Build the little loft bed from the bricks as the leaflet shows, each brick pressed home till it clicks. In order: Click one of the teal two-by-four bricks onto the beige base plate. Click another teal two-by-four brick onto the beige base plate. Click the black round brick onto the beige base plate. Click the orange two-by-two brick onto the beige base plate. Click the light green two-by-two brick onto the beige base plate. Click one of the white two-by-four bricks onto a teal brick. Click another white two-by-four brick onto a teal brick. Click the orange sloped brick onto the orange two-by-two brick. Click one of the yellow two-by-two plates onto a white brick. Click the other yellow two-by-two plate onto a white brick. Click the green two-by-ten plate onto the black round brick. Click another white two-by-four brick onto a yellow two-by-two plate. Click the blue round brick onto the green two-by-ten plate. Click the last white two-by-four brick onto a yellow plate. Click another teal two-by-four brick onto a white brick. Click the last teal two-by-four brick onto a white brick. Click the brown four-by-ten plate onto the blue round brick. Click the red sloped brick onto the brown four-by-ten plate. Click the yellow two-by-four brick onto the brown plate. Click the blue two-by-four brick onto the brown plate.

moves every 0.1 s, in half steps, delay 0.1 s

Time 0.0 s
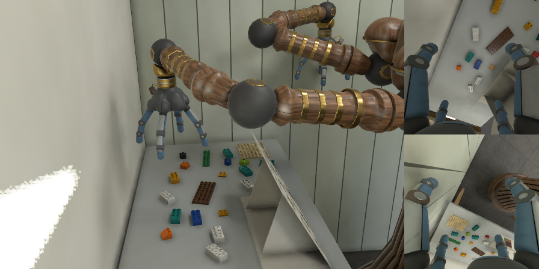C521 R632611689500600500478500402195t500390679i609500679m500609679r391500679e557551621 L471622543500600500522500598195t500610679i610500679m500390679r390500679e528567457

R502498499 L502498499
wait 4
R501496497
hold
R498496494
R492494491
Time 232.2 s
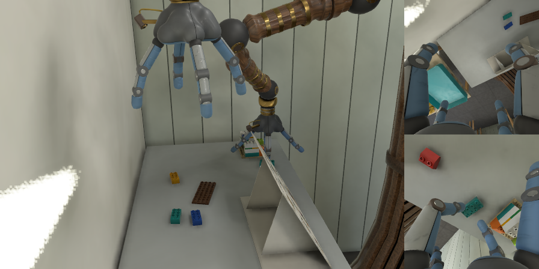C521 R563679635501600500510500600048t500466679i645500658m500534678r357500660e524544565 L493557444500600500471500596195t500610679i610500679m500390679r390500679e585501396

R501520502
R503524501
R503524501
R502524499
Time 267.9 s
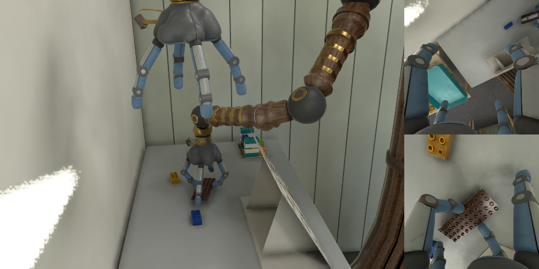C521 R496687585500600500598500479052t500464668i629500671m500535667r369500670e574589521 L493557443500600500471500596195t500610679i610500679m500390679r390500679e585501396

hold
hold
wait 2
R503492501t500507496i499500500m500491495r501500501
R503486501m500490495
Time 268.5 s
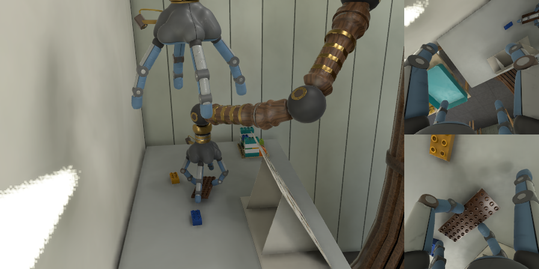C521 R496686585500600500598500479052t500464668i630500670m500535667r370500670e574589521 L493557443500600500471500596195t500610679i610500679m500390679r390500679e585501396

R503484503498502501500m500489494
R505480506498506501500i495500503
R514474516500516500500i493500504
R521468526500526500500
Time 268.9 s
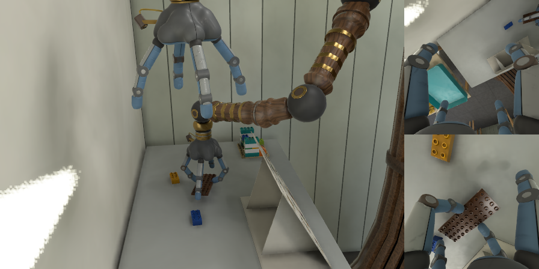C521 R497682585499600499597500477052t500464668i628500671m500535667r372500672e574587519 L493557443500600500471500596195t500610679i610500679m500390679r390500679e585501396

R528466531500534500500
R530468537499540498500t500508495i497500501
R532474540499542498500
R533478542500542500500i497500501e481484502
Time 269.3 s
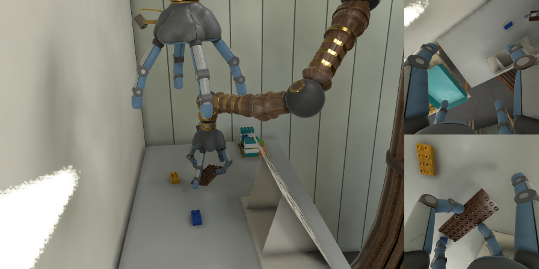C521 R502675592499600500589500454052t500464668i621500675m500535666r373500672e571583517 L493557443500600500471500596195t500610679i610500679m500390679r390500679e585501396

R533480544502544499500i496500502m500490495e480486505
R532480545501544497500e475482507
R529480544499542498500
R530482546500542500500
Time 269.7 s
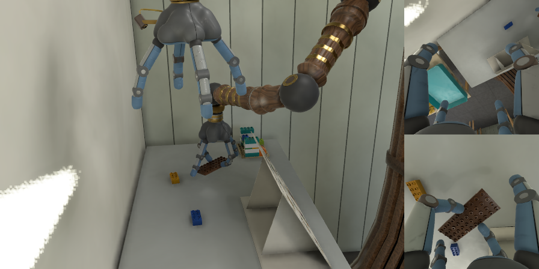C521 R509671601500600500568500427052t500464668i617500677m500535667r373500672e567578517 L493557443500600500471500596195t500610679i610500679m500390679r390500679e585501396

R531482548500542500500
R530482550500542500500
R530484550500542500500
R530484550501542497500
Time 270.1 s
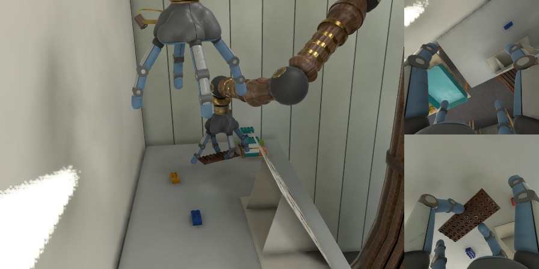C521 R515667611499600500541500409052t500464668i616500677m500535667r373500672e560574520 L493557443500600500471500596195t500610679i610500679m500390679r390500679e585501396

R530484550501542497500e469488528
R528484551500542500500e469490529
R529486553500542500500
R530486552500542500500
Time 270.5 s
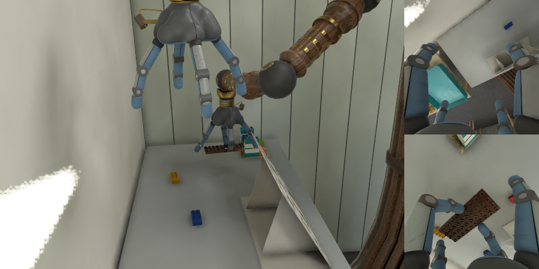C521 R521664622500600500509500400052t500464668i616500677m500535667r373500672e553570526 L493557443500600500471500596195t500610679i610500679m500390679r390500679e585501395

R530486552502542499500
R530488552502542499500
R530490552500542500500
R530490552500542500500
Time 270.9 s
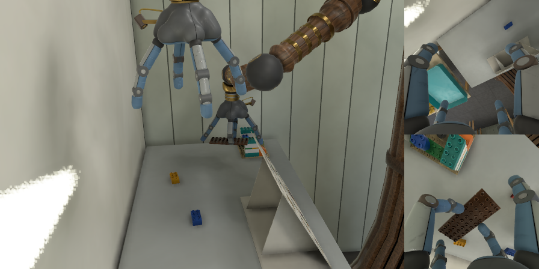C521 R527661634500600500477500403052t500464668i616500677m500535667r373500672e545566534 L493557443500600500471500596195t500610679i610500679m500390679r390500679e585501395

R528490551500542500500
R530490550500542500500e474490543
R529492548502544499500e476492544
R529496548502544499500e476490548
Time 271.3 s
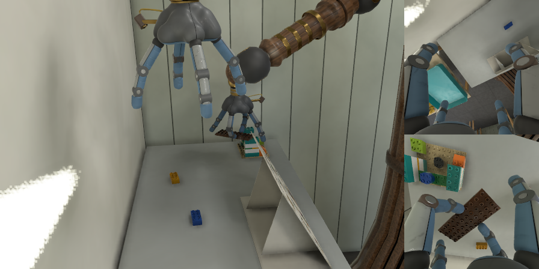C521 R533659645500600500446500416052t500464668i616500677m500535667r373500672e537563545 L493557444500600500471500596195t500610679i610500679m500390679r390500679e585501395

R528498547500542500500e476488548
R527498545500542500500e479488549
R527500545500542500500e480490549
R527504545502542499500
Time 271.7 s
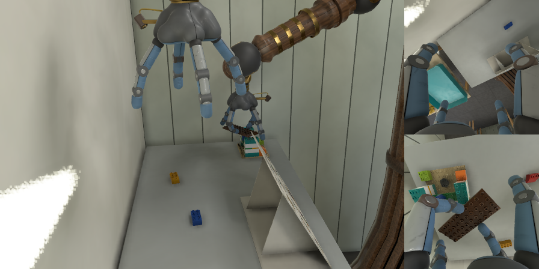C521 R539659655500600500421500438052t500464668i616500677m500535667r373500672e532561556 L493557444500600500471500596195t500610679i610500679m500390679r390500679e585501395

R525506541502542499500
R523508540501542502500
R523512540501542502500
R524516537500540500500
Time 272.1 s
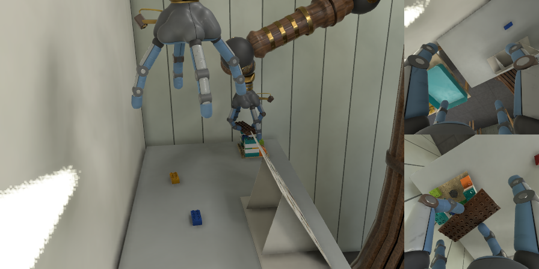C521 R544660665500600500406500467052t500464668i616500677m500535667r373500672e528559568 L493557444500600500471500596195t500610679i610500679m500390679r390500679e585501396

R520518530500532500500
R514518520502520499500
R509514509502510499500
R505508502500504500500
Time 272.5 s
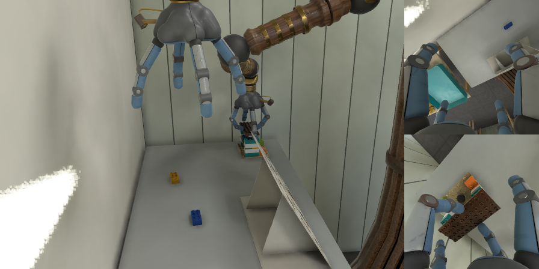C521 R548665672500600500400500491052t500464667i616500677m500535667r373500672e526558577 L493556444500600500471500596195t500610679i610500679m500390679r390500679e585501396

R504502498
R502500499
R502500499
hold
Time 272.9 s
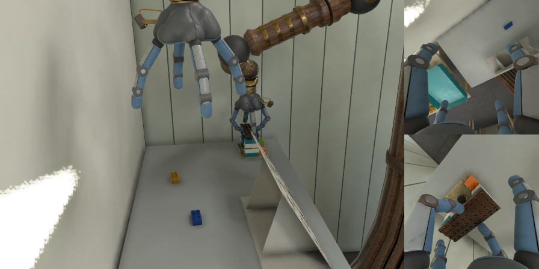C521 R548666672500600500400500493052t500464667i616500677m500535667r373500672e527559578 L493557444500600500471500596195t500610679i610500679m500390679r390500679e585501396

hold
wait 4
R502498499500502500500
hold
hold
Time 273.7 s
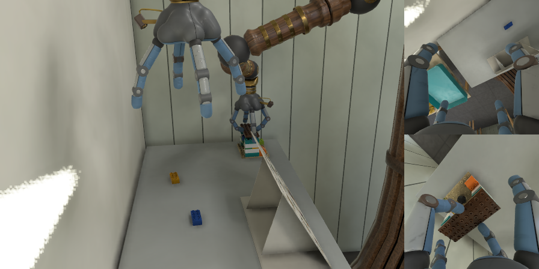C521 R548666672501600500400501493052t500464667i616500677m500535667r373500672e527559578 L493557444500600500471500596195t500610679i610500679m500390679r390500679e585501396

hold
R503500501t500507496m500489494
R503504501499500498500
R502504499
R502504499
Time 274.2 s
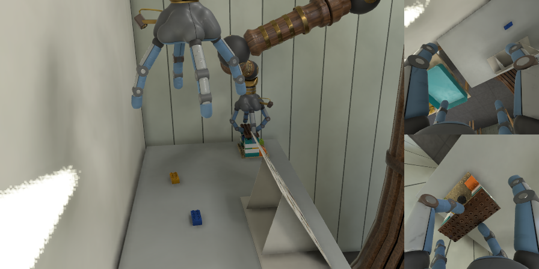C521 R548667672501600500400501494052t500464667i616500677m500535666r373500672e527559578 L493557444500600500471500596195t500610679i610500679m500390679r390500679e585501396

R502504499
R502504499
R502504499
R502502499e504508494
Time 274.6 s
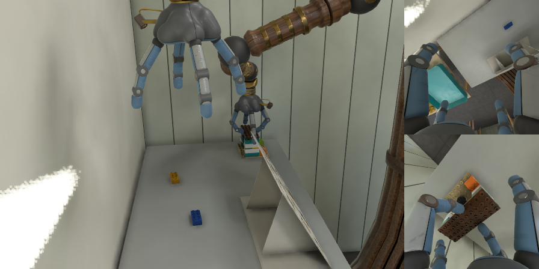C521 R548668672502600500400501494051t500464667i616500677m500535666r373500672e527560579 L493557444500600500471500596195t500610679i610500679m500390679r390500679e585501396

hold
hold
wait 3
R502506499
R502510499
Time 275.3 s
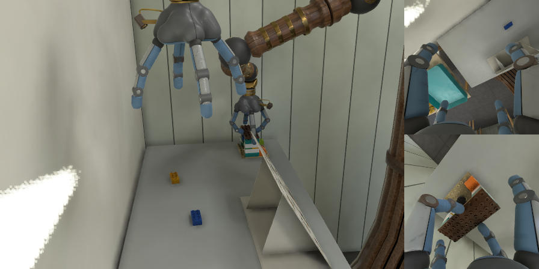C521 R548669672502600500400502494051t500464667i616500677m500535666r373500672e527561578 L493557444500600500471500596195t500610679i610500679m500390679r390500679e585501396

R502514499
R502520499
R502522499
R502526499
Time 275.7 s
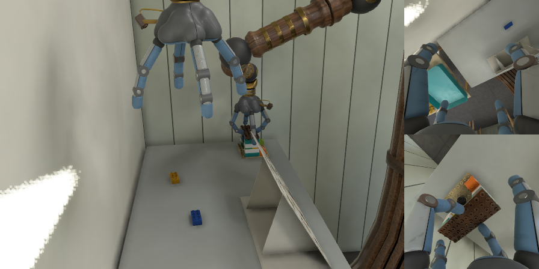C521 R549669672502600500400502494052t500465665i616500677m500536665r373500672e527561578 L493557443500600500471500596195t500610679i610500679m500390679r390500679e585501396

hold
R500524500498500501500t500505500i500500499m500490497
Rt500502501i505500497m500493498r495500497
Ri510500495r493500495
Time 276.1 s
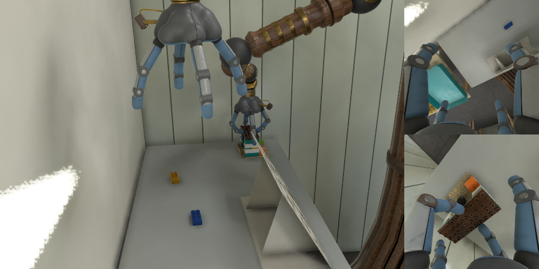C521 R549669672502600500400502494053t500464664i615500677m500537664r372500672e528561579 L493557443500600500471500596195t500610679i610500679m500390679r390500679e585502396

Ri511500494r493500495
Ri509500495r495500496
R502520499t500504501i506500497
R502512499t500499506i507500496m500498504r496500497
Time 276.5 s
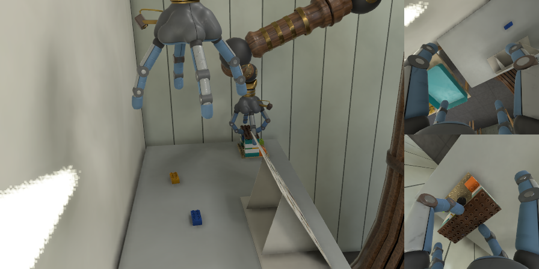C521 R549669672503600500400503494053t500464664i628500671m500537664r365500667e528561579 L493557443500600500471500596195t500610679i610500679m500390679r390500679e585502396

R502502499t500491512i512500492m500503507r492500494
R500498500t500486513i515500489m500514513r491500492
R502500499t500485511m500516511r493500494
R503494501t500491504i506500495m500511507
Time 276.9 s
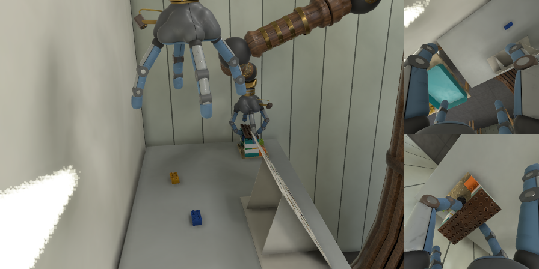C521 R548669672502600500400502494072t500454676i643500661m500545675r357500660e527560578 L493557444500600500471500596195t500610679i610500679m500390679r390500679e585502396

R504484498t500498501
R504480498m500501501
R502482499
R502486499t500499501
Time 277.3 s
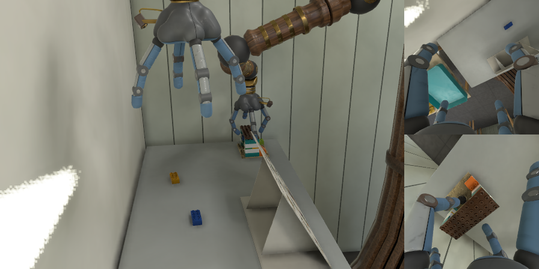C521 R548666672502600499400502494083t500450678i646500658m500552679r354500657e527559578 L493556444500600500471500596195t500610679i610500679m500390679r390500679e585501396

R502488499
R502488499501500502500
R503488501
R504492500501500502500
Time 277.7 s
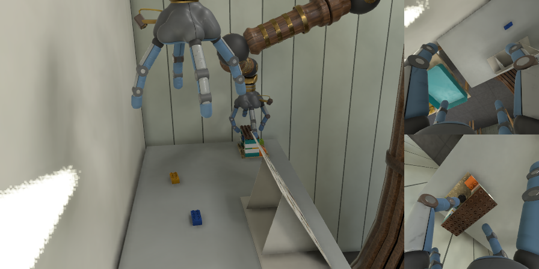C521 R548663672501600500400501494084t500448679i646500658m500552679r354500658e526557578 L493557444500600500471500596195t500610679i610500679m500390679r390500679e585501396

hold
R502498499501500502500
hold
hold
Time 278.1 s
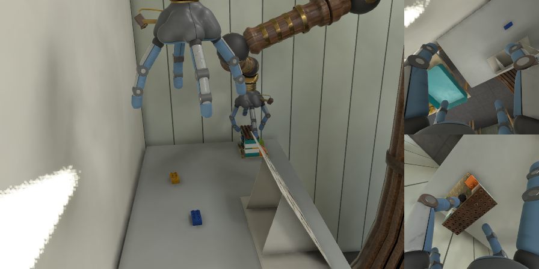C521 R548663672500600500400500494084t500448679i646500658m500552679r354500658e526557578 L493556444500600500471500596195t500610679i610500679m500390679r390500679e585501396

hold
R503500497500498500500t500506499m500494500
R502500495500496500500t500512491m500488492
R504498494500492500500t500512489m500487489
R503498492500490500500t500510489m500489488
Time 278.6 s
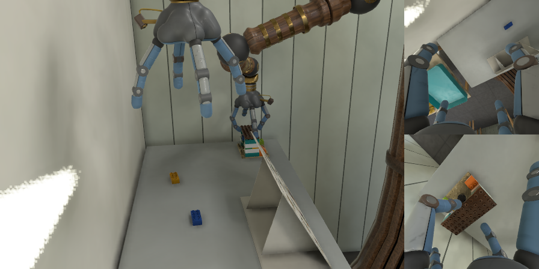C521 R548663672500600500400500492066t500458674i646500658m500543675r354500658e526557577 L493557444500600500471500596195t500610679i610500679m500390679r390500679e585501396

R503500488500486500500t500511492m500489491
R504500485500482500500t500510495m500488495e508514474
R503500483500480500500m500490497e510516473
R503498483500478500500t500503499m500490499
